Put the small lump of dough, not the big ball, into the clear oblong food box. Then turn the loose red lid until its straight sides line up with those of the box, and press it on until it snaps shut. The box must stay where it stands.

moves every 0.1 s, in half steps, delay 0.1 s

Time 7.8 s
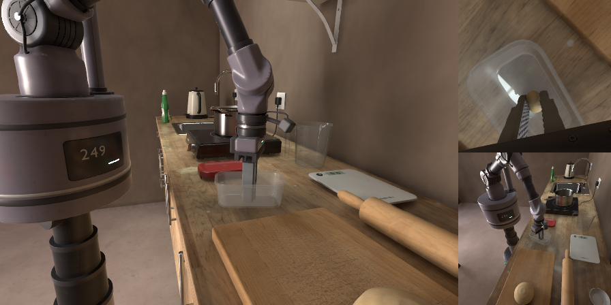C515 R516565384500600500472500404019e474430391

hold
hold
hold
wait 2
R500480500
R500454500
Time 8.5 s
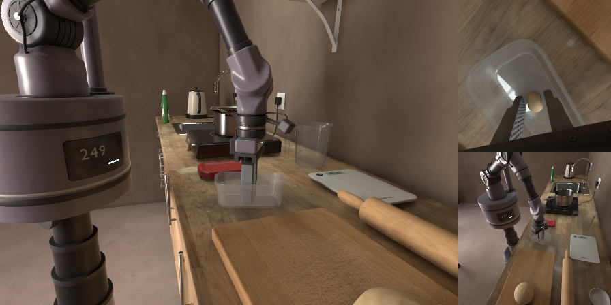C515 R516564384500600500472500404031e473428391

R497428501
R498412506499498502514
R491418531499488502500
R482436559499478502533
R476466583499470502500
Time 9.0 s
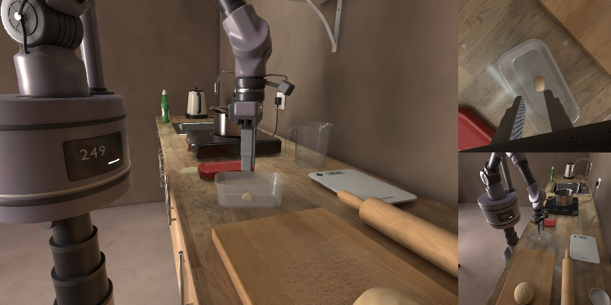C515 R514543391501600499480500402036e464413397

R473490597501464503540
R471502602501462503526
R471504602501462503525
R469504600502464501500
R472504592502466501508
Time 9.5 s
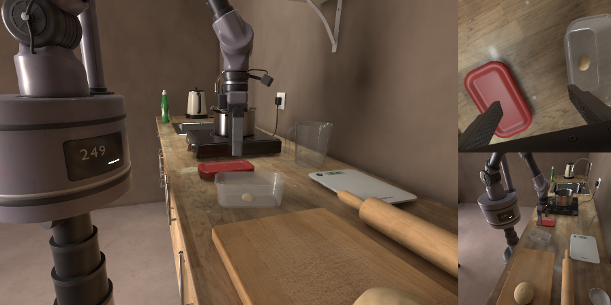C515 R506543417501600499515499401102e461409413

R478502571502474501500
R486502548502482501500
R493502525502490501500
R497502509
hold
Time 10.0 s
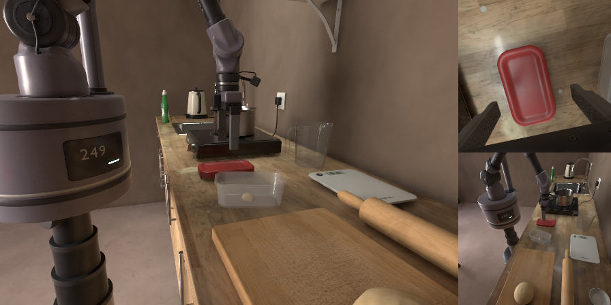C515 R502543429501600499529499404110e459408419

R500500500502500501500
hold
hold
R497516503
R493534508
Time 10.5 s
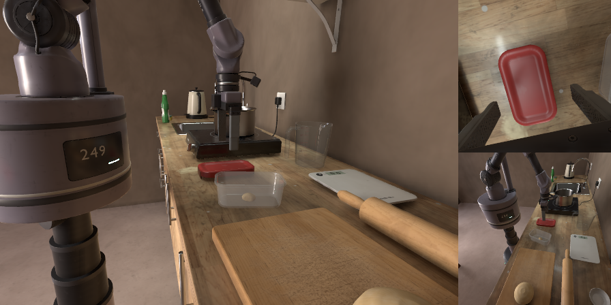C515 R502544429500600500529500404110e460409419

R491554512
R491566512
R495566509
R497558503
R497548501
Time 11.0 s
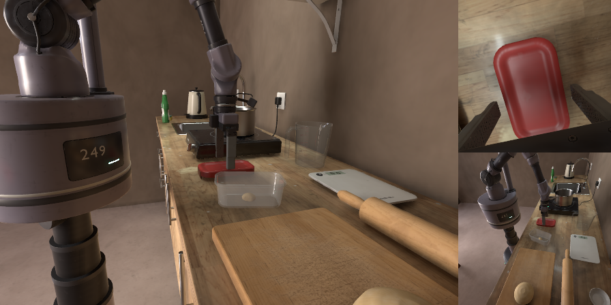C515 R500561431500600500529500404110e468420423

R500536500
R500518500
R500506500
R500500500
R500500500500500500460
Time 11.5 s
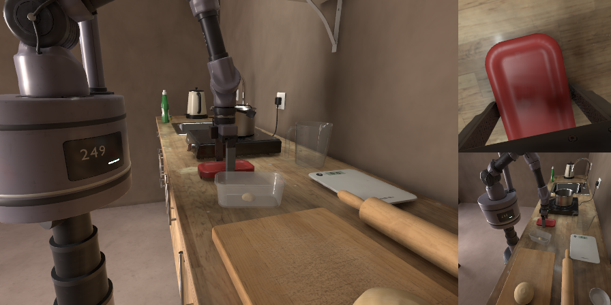C515 R500566431500600500529500404110e470424424

R500500500500500500460
R500500500500498500460
R500498500500498500460
R500500500500500500490
R500500500500502500490
R500500500500500500490
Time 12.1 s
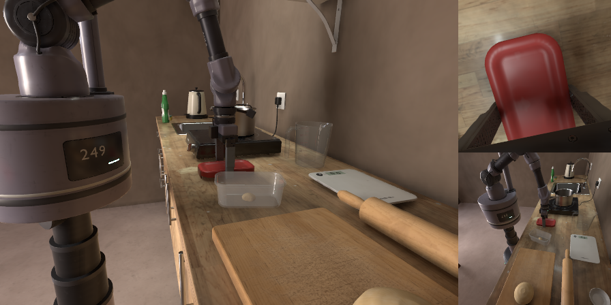C515 R500566431500600500530500404097e470424424

hold
hold
hold
hold
R501482496500502500500
R503460491
